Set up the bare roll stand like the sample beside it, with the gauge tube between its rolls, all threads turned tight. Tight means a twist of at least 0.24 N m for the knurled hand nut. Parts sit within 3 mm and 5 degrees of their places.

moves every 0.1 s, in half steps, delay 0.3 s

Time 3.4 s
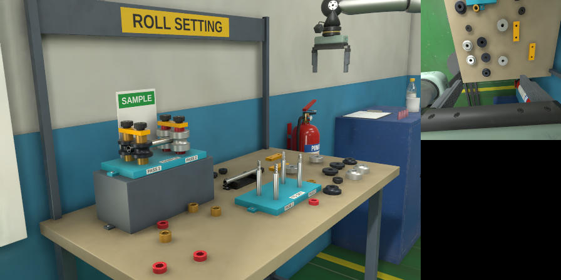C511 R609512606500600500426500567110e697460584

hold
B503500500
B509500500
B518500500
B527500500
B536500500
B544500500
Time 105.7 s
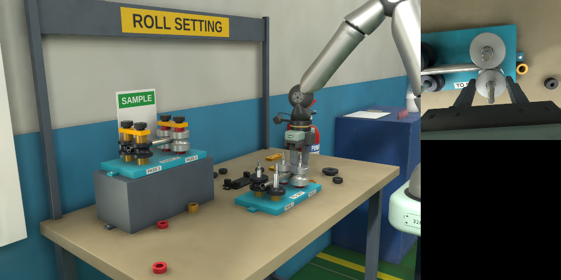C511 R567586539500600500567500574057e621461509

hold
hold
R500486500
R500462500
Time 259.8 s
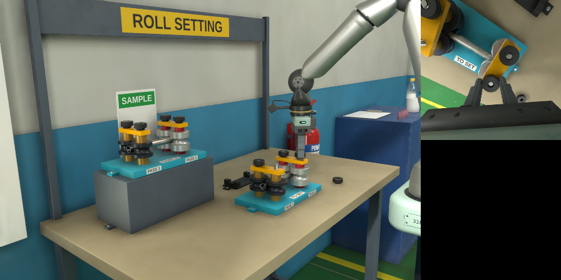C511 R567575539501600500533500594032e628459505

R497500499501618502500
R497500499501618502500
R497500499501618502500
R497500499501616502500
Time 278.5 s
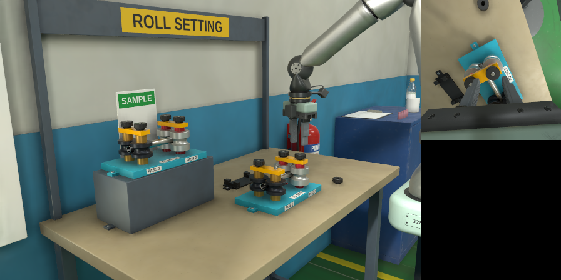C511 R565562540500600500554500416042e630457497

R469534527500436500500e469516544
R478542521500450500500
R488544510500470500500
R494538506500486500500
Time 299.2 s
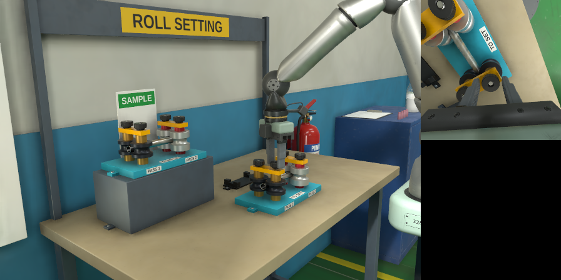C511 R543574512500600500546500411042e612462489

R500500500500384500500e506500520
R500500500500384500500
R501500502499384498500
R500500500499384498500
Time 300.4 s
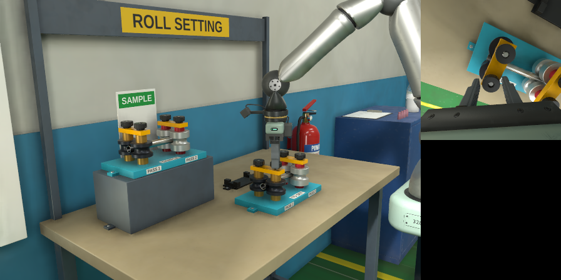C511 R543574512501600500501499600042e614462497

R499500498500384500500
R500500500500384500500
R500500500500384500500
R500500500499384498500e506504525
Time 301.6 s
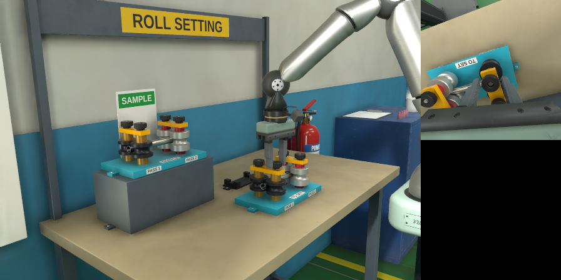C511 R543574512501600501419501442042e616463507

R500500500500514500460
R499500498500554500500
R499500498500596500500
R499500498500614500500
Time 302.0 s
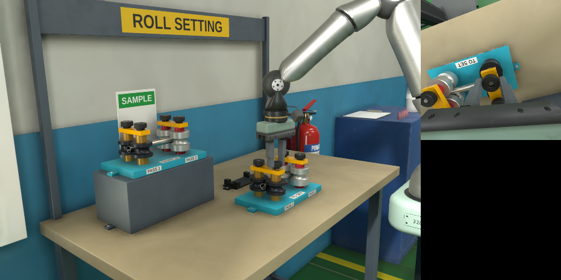C511 R543574513501600501419501442033e616463507

R499500498501616502500
R499500498501618502500
R499500498501618502500
R499500498501616502500e496498490
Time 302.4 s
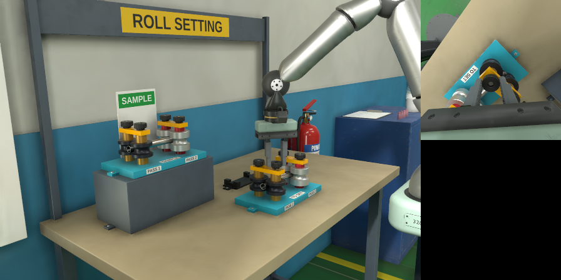C511 R543574513501600500401501511033e615462503

R499500498501616502500
R499500498501616502500
R499500498501618502500
R499500498501618502500
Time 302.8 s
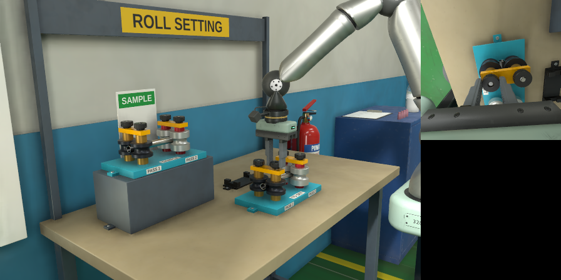C511 R543574513501600500447500585033e614462500

R499500498501616502500
R499500498501616502500
R499500498500618500500
R499500498500618500500
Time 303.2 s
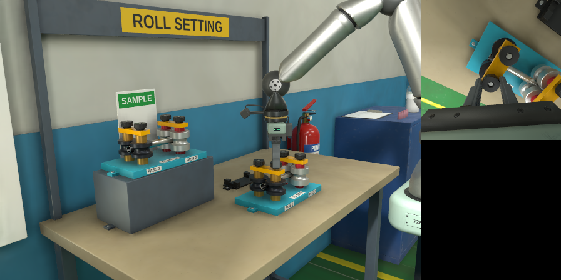C511 R543574513501600500533500594032e614461496

R499500498500616500500e497502492
R499500498502616499500
R499500498502618499500
R499500498500618500500
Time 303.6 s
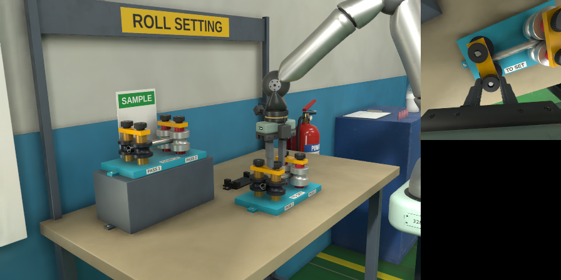C511 R543575513500600500594500533032e613462493

R499500498500616500500
R499500498500616500500
R499500498500608500510
R499500498500568500509
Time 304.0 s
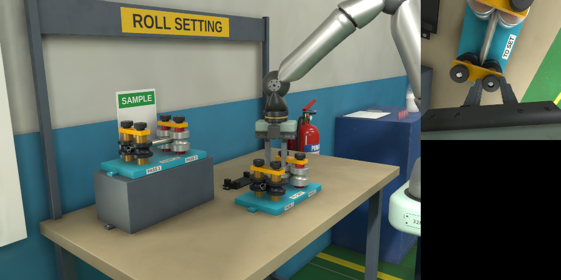C511 R543575513501600500585500447032e612462490

hold
hold
R500500500500492500500
R500500500500450500500e504498514
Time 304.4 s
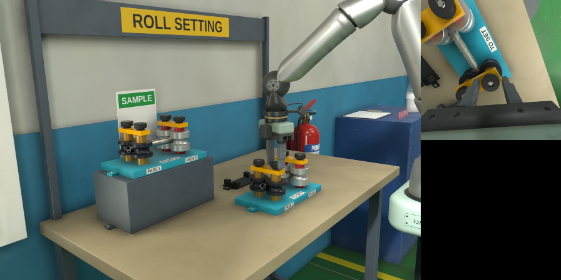C511 R543575512500600500537500407041e611462488

R500500500500406500500
R501500502500388500500
R500500500500384500500
R500500500500382500500
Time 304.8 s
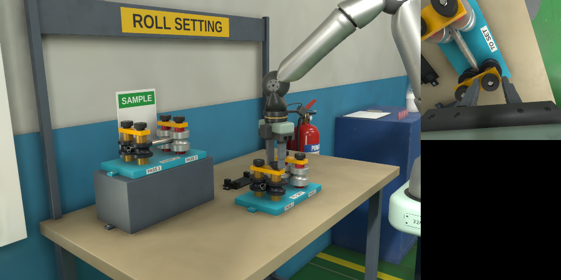C511 R543575512500600500560500420041e612462490

R500500500500382500500
R500500500499384498500
R500500500499384498500
R500500500500384500500
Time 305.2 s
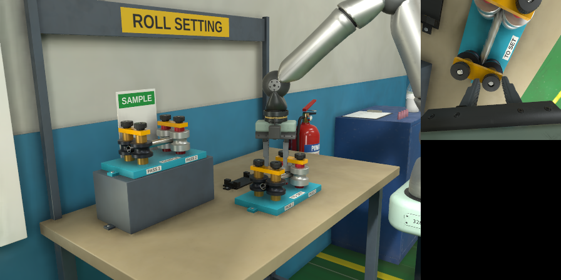C511 R543575512500600501600500497041e613461492

R500500500500384500500e506500520
R500500500499382498500
R498500501499382498500
R500500500500384500500
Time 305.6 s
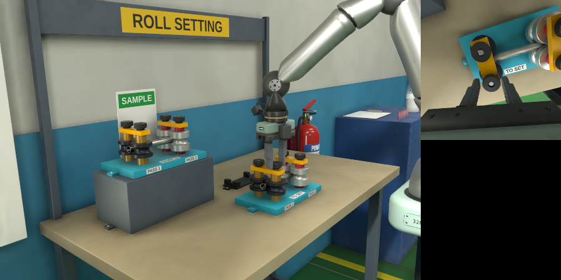C511 R543575512500600501573499568041e613461494

R500500500500384500500
R500500500499384498500
R500500500499384498500
R500500500498382501500
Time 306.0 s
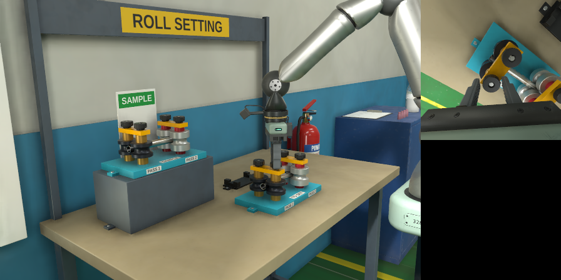C511 R543575513500600501482499598041e614462499

R500500500498382501500e507502522
R500500500500384500500
R501500502500384500500
R502502499500384500500
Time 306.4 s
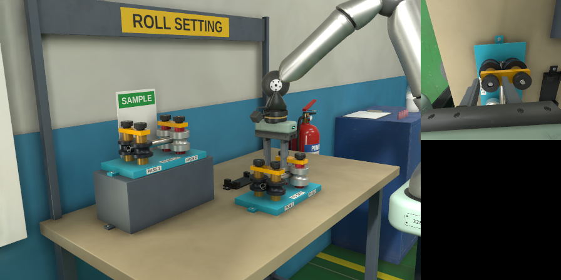C511 R543575512500600500412500547041e615462503

R500502500500392500500
R500500500500432500500
hold
hold
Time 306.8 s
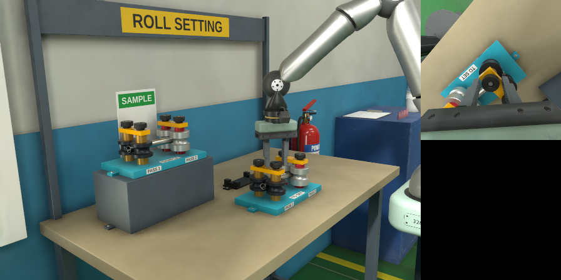C511 R543575512500600500404500471041e616462505

R500500500500500500500
hold
R500500500500502500460
R500500500500504500500
R500500500500514500500
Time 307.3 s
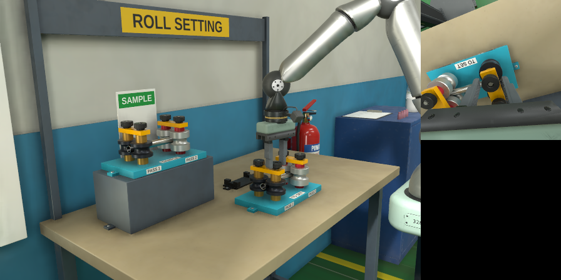C511 R543575512500600500418500443041e616463507

R497500499500554500500
R497500499500594500500e496500490
R497500499500612500500
R499500498500616500500
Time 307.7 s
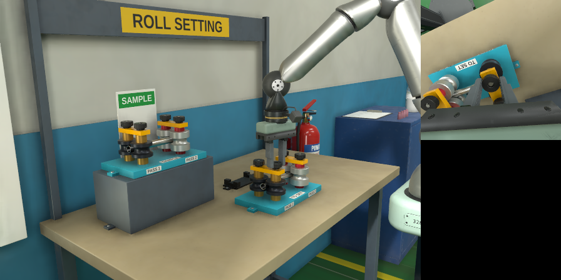C511 R543575512500600500412500453033e616462506

R499500498500618500500
R500500500500618500500
R500500500500616500500
R499500498500616500500
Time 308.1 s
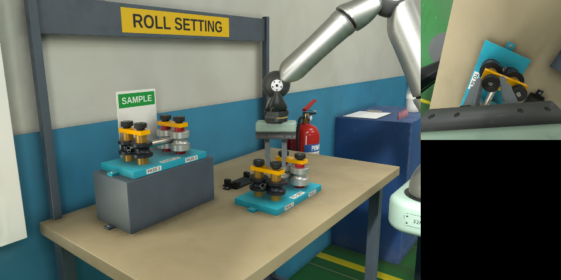C511 R543575512500600500411500545033e615462502

R499500498502616499500
R499500498502616499500e496500490
R499500498501616502500
R499500498501618502500
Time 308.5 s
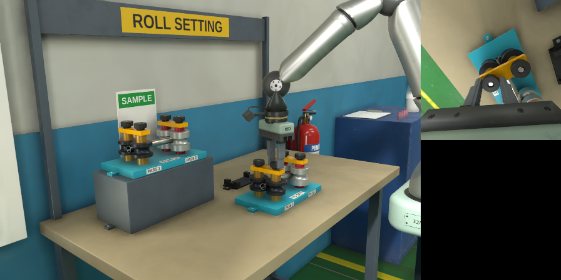C511 R543575513500600500468500595033e614462499

R499500498502616499500
R499500498502616499500
R499500498500616500500
R499500498500616500500
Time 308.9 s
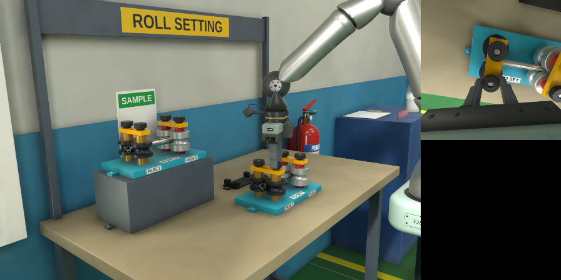C511 R543575513500600500554500584033e614462496

R499500498502616499500
R499500498502616499500e496500490
R499500498500618500500
R499500498500618500500
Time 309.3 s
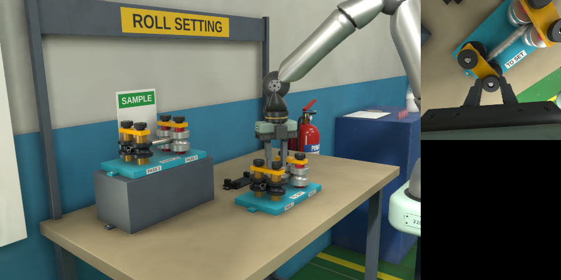C511 R543575513500600500600500500033e612462492

R499500498500616500500
R499500498500608500510
R499500498500566500509
R500500500502522499500
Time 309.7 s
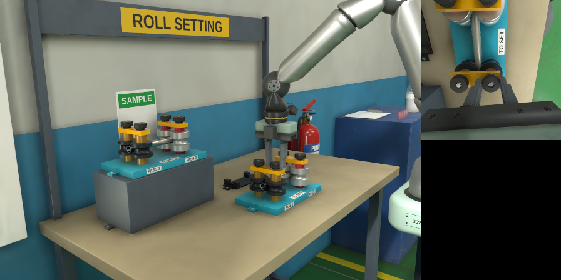C511 R543575513501600500562500422033e612462489

hold
R500500500500492500500
R500500500500450500500
R500500500500406500500
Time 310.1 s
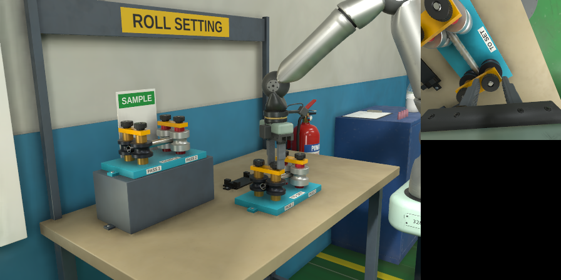C511 R543575512501600500537500407042e611462488

R500500500498388501500
R500500500498384501500e507498522
R501500502500382500500
R501500502500382500500
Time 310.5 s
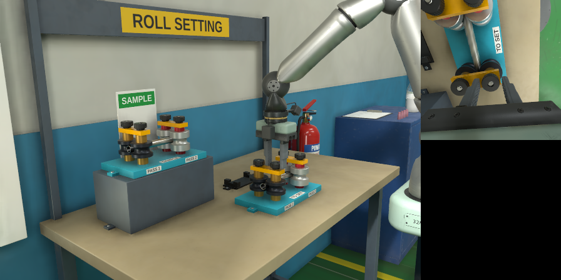C511 R543575512500600500582500443042e612462490

R499500498499384498500
R500500500499384498500
R500500500500384500500
R500500500500382500500
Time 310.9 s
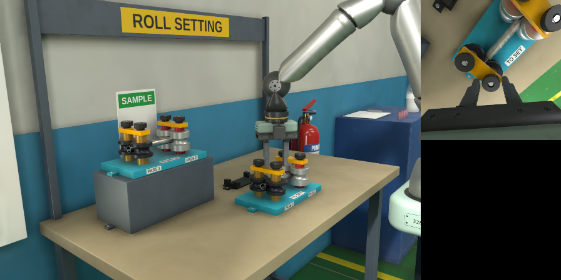C511 R543575512500600500596500529042e613462493

R500500500500382500500
R500500500500384500500e506502520
R500500500500384500500
R501500502499384498500
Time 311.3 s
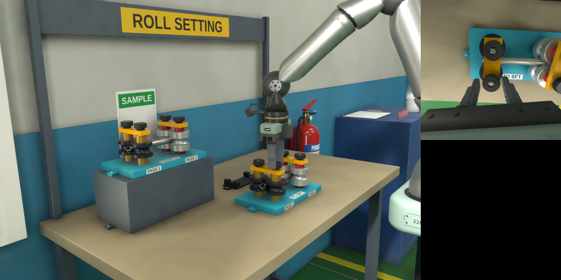C511 R543575512500600500536500593042e613462496

R500500500499382498500
R500500500500384500500
R500500500500384500500
R499500498500382500500
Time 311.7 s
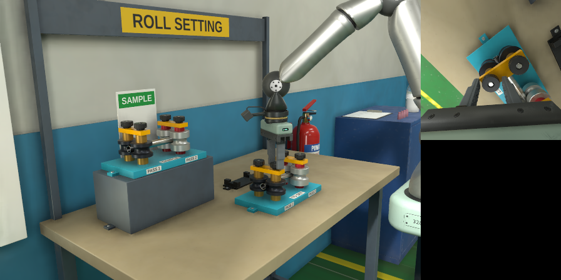C511 R543575512501600500450500587042e614462500

R498500501500382500500e505502523
R500500500499384498500
R501500502499384498500
R500500500500392500500
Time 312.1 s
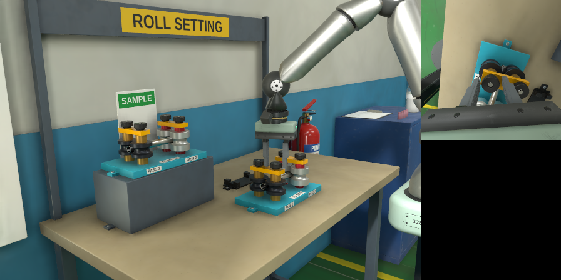C511 R543575512500600501401500515042e615462504

R500500500498432501500
hold
hold
hold
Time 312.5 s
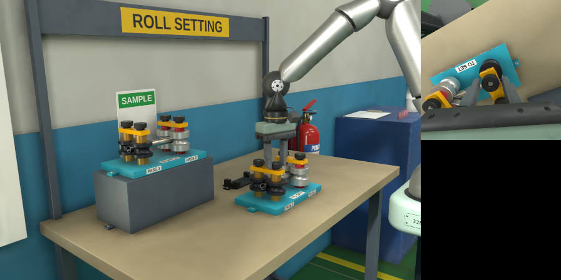C511 R543575512500600500417500445042e616463507

R500500500500504500460
R500500500500514500460
R500500500502552499460
R499500498500594500500
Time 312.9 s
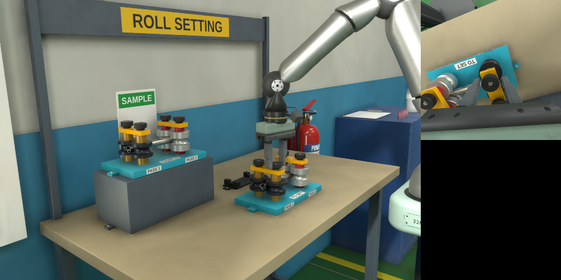C511 R543575512500600500417500445040e616463507

R499500498501614502500
R499500498503618501500
R499500498500618500500
R499500498500616500500e498500489
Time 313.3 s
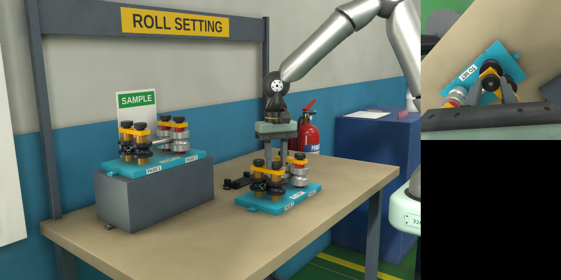C511 R543575513501600500400501491033e615462505

R499500498500616500500
R499500498501616502500
R499500498501616502500
R497500499501616502500
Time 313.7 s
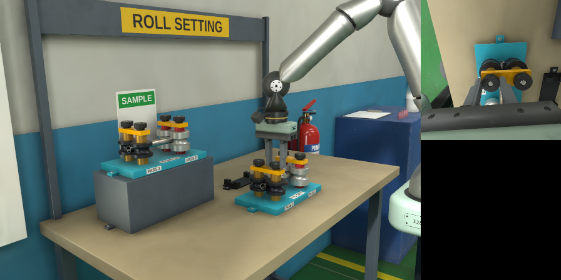C511 R544575513501600500439500579033e614462501

R497500499501616502500
R497500499503616501500
R497500499503616501500
R497500499501616502500
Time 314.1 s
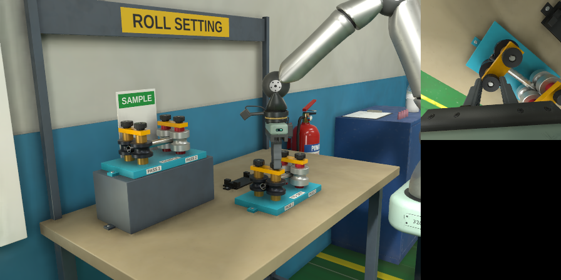C511 R544575513501600500523500597033e614462497

R497500499501616502500e497498492
R497500499502618499500
R497500499500616500500
R497500499501616502500
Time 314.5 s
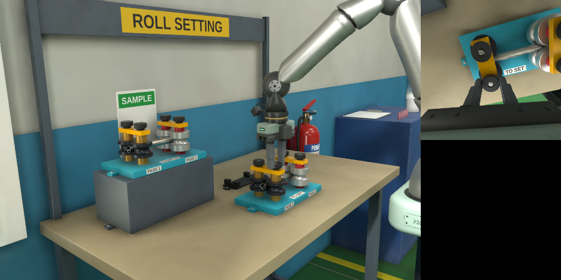C511 R543575512500600500590500543033e613462494

R499500498503616501500
R499500498502616499500
R500500500500616500500
R500500500501610502510e499500491
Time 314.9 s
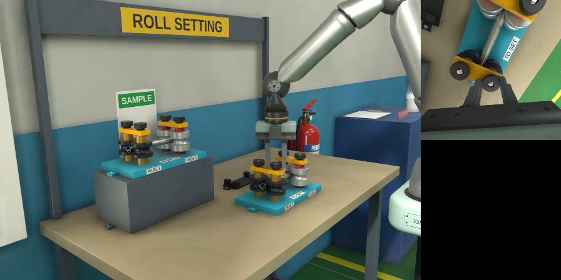C511 R543575512501600500594500467033e612462492

R499500498501568502509
hold
R500500500500502500500
R501500502500492500500
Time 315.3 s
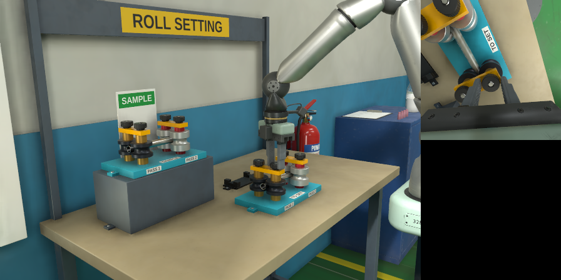C511 R543575512500600500538500407042e611462488

R500500500500458500500
R500500500500420500500
R500500500500402500500
R500500500499400498500
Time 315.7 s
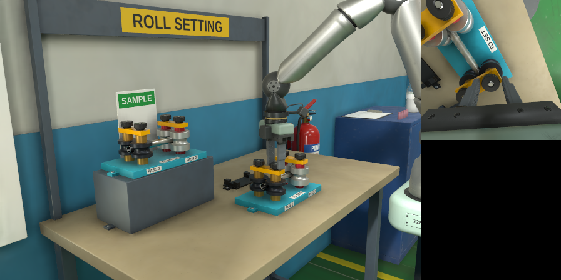C511 R543575512500600500549500413042e611462489

R500500500499400498500
R500500500500400500500
R500500500500400500500
R500500500499400498500
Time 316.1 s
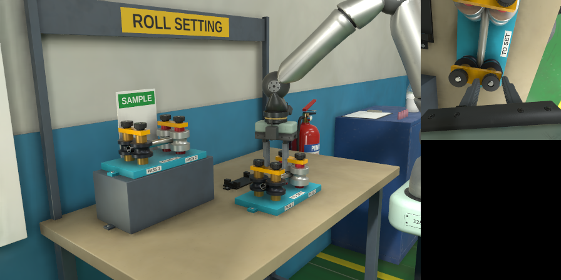C511 R543575512501600500596499470042e612462491

R501500502499400498500
R501500502498400501500e507500519
R500500500498400501500
R500500500500406500500
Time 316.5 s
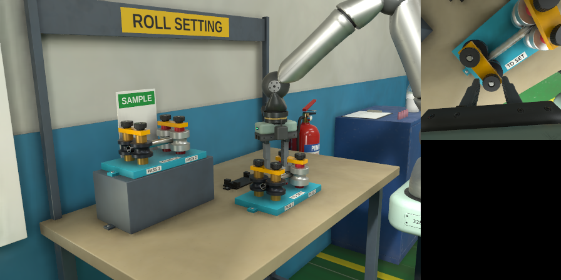C511 R543575512501600500589499545042e612462493

R499500498500442500500
R500500500500482500500
hold
hold
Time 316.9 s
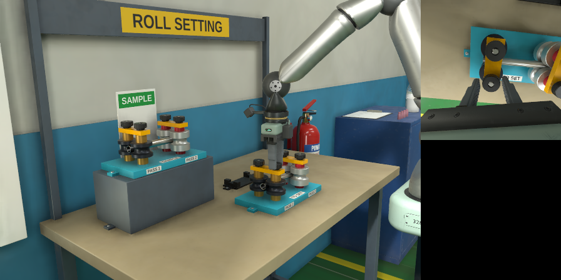C511 R543575512500600500545500589042e613462496

R500500500500502500460
R500500500500512500460
R500500500500546500466
R499500498500578500500
R499500498500592500500
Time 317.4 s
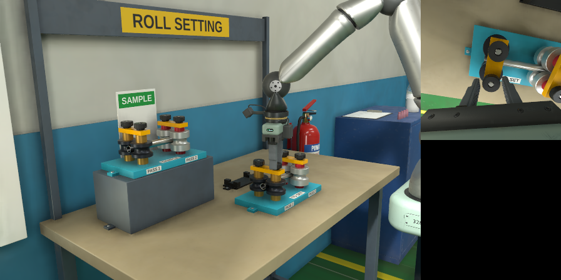C511 R543575512500600500544500590034e613462496

R499500498500590500500
R499500498500560500500
R499500498500530500500
R499500498500516500500
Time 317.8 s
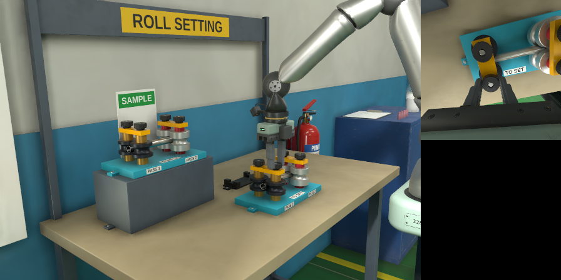C511 R543575513500600500587500549033e613462494

R499500498500512500500
R499500498500512500500
R499500498500514500500
R499500498500524500500
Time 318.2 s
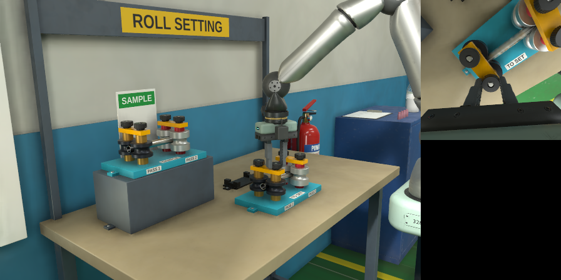C511 R543575513500600500596500527033e612462493

R499500498500534500500
R499500498500528500500
R499500498500518500500
R499500498500514500500
